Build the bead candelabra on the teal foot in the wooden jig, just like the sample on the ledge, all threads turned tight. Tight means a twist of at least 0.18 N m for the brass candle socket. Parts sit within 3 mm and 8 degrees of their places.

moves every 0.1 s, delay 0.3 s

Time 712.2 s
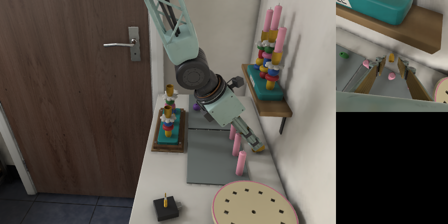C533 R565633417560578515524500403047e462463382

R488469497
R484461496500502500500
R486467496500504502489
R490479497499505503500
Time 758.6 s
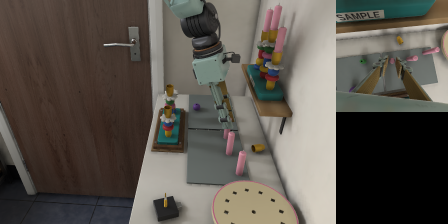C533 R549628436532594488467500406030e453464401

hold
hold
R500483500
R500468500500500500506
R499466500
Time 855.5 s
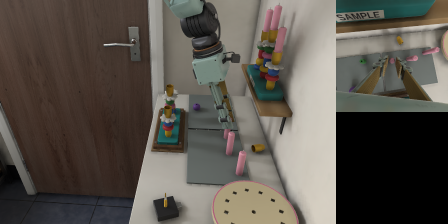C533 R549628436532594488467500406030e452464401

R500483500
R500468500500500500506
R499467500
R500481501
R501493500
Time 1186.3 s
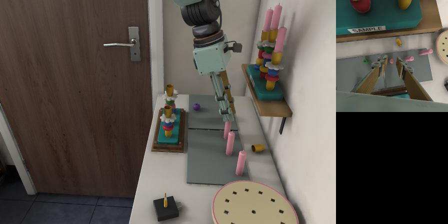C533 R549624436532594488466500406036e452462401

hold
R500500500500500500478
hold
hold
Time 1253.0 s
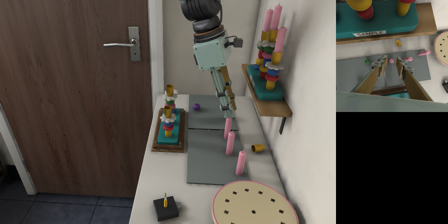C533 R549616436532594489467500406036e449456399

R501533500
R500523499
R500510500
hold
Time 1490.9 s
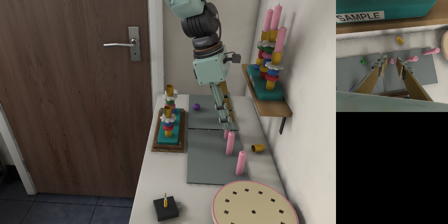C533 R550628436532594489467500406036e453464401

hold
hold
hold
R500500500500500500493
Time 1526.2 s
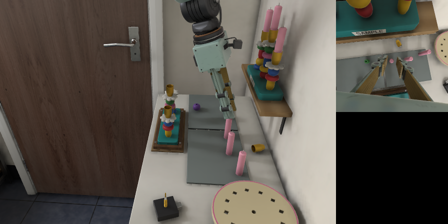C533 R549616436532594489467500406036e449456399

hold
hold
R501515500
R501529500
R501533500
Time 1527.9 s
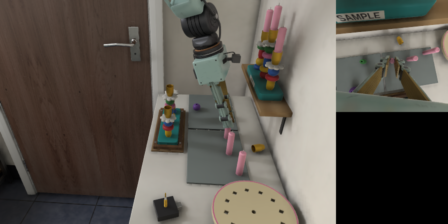C533 R550628436532594488467500406019e453464401

R500500500500500500504
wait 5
R500491500
R500484500
R499490500
R500504500
R501512500500500500500
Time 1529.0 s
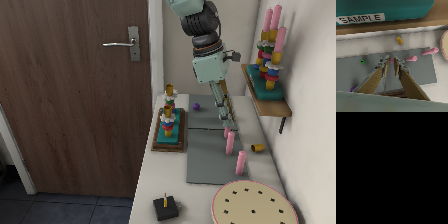C533 R549624436533594488467500406018e452462401

R501510500
R500506500
hold
hold
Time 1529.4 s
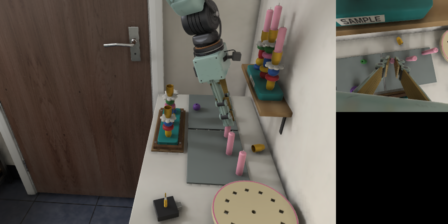C533 R550628436532594488467500406018e453464401

hold
R500501500500500500511
hold
hold
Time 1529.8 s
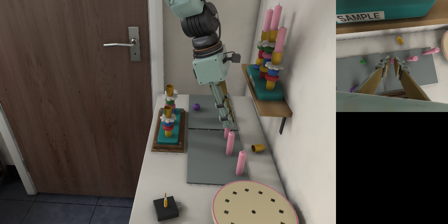C533 R549628436532594489467500406018e453464401

hold
hold
hold
R500483500
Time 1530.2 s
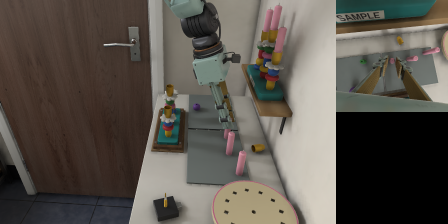C533 R549628436532594489467500406030e453464401

R500468500500500500506
R499466499
R500480500
R500493500
hold
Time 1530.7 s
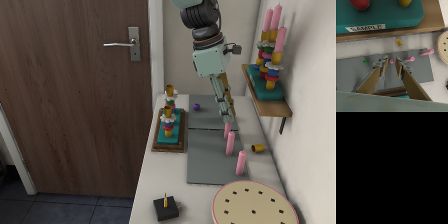C533 R549617436533594489467501406035e449457399

hold
hold
hold
hold
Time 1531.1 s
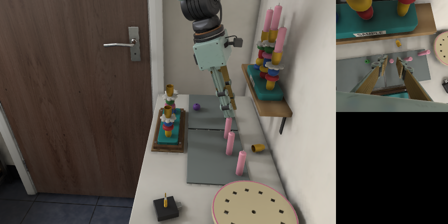C533 R549616436532594489467500406036e449456399

R501516500
R501530500
R501533500
R499522500
R500510500
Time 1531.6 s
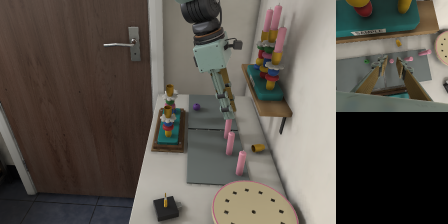C533 R550624436532594488466500406036e451460400

R500505500
hold
R499499500500500500478
hold
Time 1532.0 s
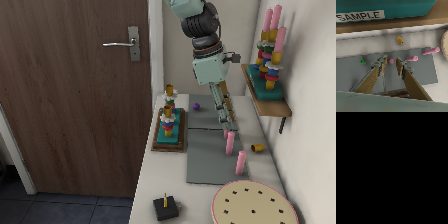C533 R550628436532594488467500406036e453464401

R500500500
hold
hold
hold
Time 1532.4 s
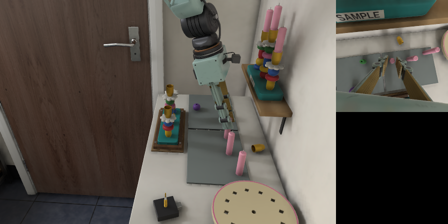C533 R550628436532594488467500406019e453464401

R500500500500500500493
R500500500500500500504
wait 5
R500491500
R500484500
R499490500
R500504500
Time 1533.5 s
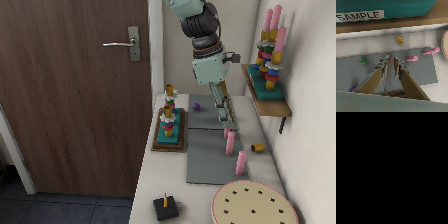C533 R550628436532594488467500406018e452463401

R501512500
R501510500
R500506500
hold
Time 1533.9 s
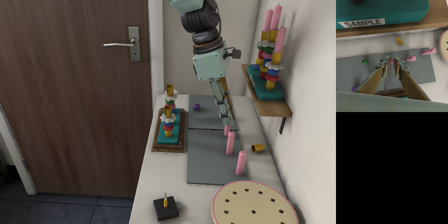C533 R549626436532594488466500406018e452463401

hold
hold
R500501500500500500511
hold
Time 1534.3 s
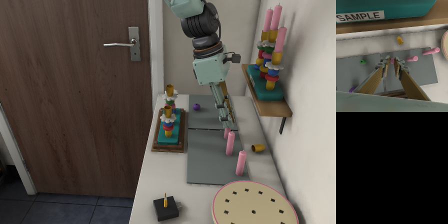C533 R549628436533594488467500406018e453464401

hold
hold
hold
hold
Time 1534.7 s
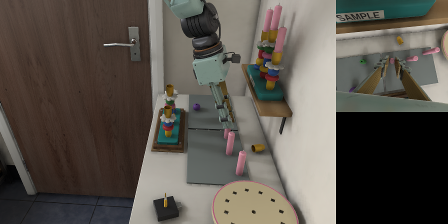C533 R550628436532594489467500406030e453464401

R500483500
R500467500500500500506
R499466500
R500481500500500501500
R500494499
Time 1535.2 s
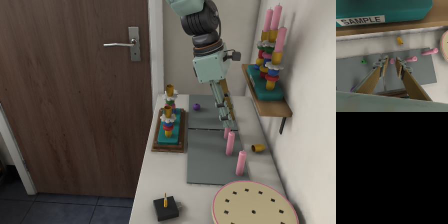C533 R549621436533594489467500406030e450459400

hold
hold
R501500501
hold
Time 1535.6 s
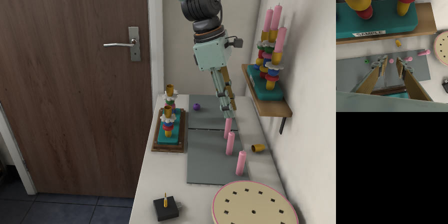C533 R549616436532594489467500406036e449456399

R500500500
hold
hold
hold
R500515500
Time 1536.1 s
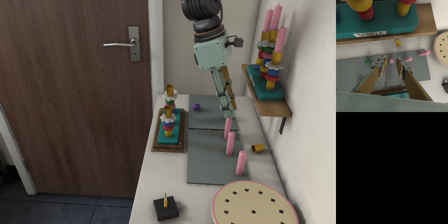C533 R549616436532594489467500406036e449457399

R500530501
R501533501
R500522500
R500509500
hold
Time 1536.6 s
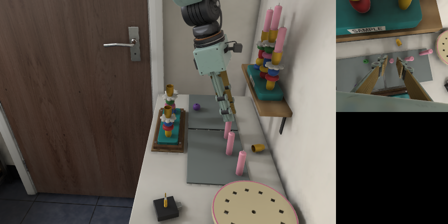C533 R550624436532594488467499406036e452463401

hold
R500500500500500500478
hold
hold
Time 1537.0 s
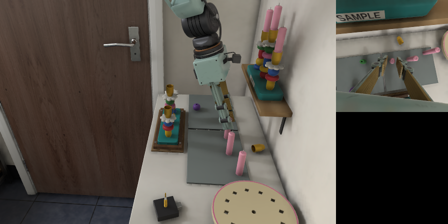C533 R550628436532594488467500406036e453464401

hold
hold
hold
R500500500500500500493
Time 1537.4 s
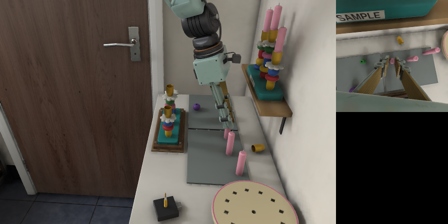C533 R550628436532594488467500406018e453464401

R500500500500500500504
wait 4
R500491500
R500484500
R499490500
R500504500
R501512500
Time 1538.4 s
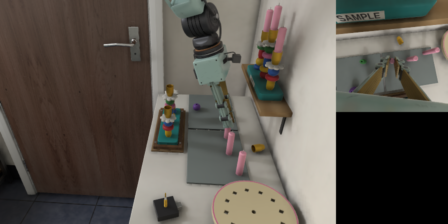C533 R550624436532594489467500406018e452462401

R500510500
R500506500
hold
hold
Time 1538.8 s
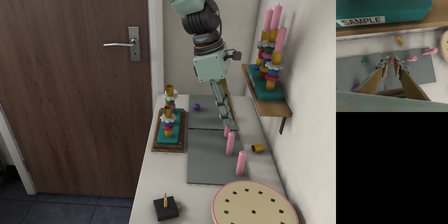C533 R550627436532594488467500406018e453464401

hold
R500501500500500500511
hold
R500500500
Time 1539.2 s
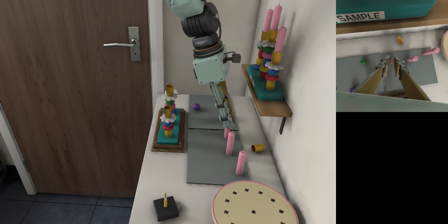C533 R550628436532594488467500406018e453464401

hold
hold
hold
hold
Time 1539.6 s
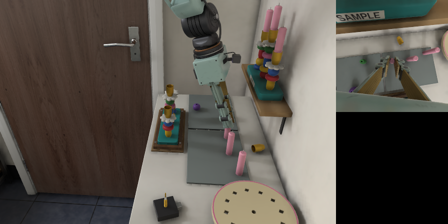C533 R550628436532594488467500406028e453464401

hold
R500483500
R500467500500500500506
R499466499
R499481500
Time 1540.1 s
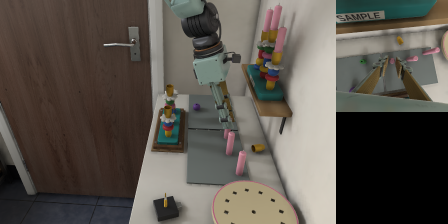C533 R550626436532594488467500406030e452463401

R500494500
R500497500
hold
hold
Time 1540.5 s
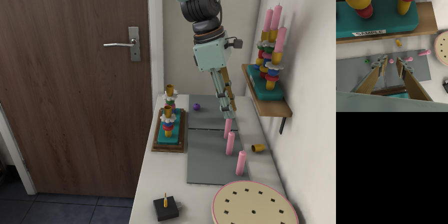C533 R549616436532594489467500406036e449456399

hold
hold
R500515500
R500530500
R501533500
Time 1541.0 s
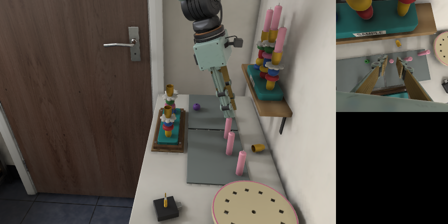C533 R549616436532594488467500406036e449456399

R500522500
R500509501
hold
hold
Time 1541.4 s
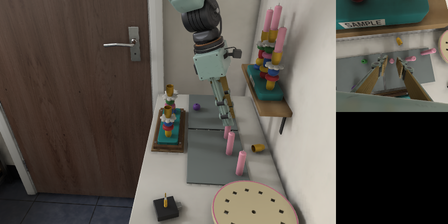C533 R550626436532594488467499406036e453463401

R500500499500500500478
hold
hold
hold
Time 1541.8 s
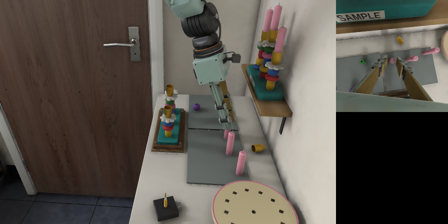C533 R550628436532594488467500406036e453464401

hold
hold
R500500500500500500493
R500500500500500500504
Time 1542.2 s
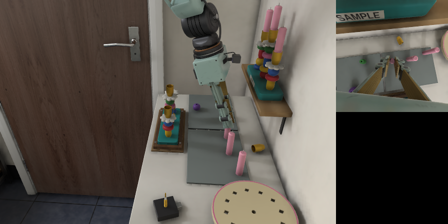C533 R550628436532594488467500406018e453464401

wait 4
R500491500
R500484500
R499490500
R500504500
R501512500500500500500
R501510501
